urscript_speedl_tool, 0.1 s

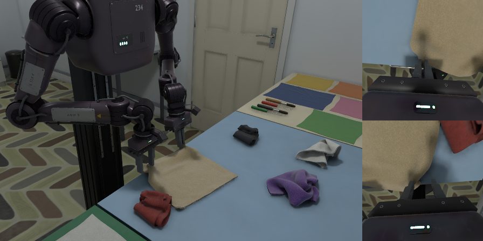R -111 598 847, 1 100 0, -61 0 -80, 46. L 11 601 1003, 14 98 -11, -61 0 -79, 5. Base. Camera 1425, 1 45 90, 100 -2 0

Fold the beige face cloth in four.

speedl(in_tool([-0.020, -0.020, 0.020, 0.00, 0.00, -0.61]), a=5) # right
rq_move(191) # right
speedl(in_tool([0.000, 0.000, 0.000, 0.00, 0.00, 0.00]), a=5) # left
rq_move(240) # left
set_base([0.000, 0.000, 0.00])
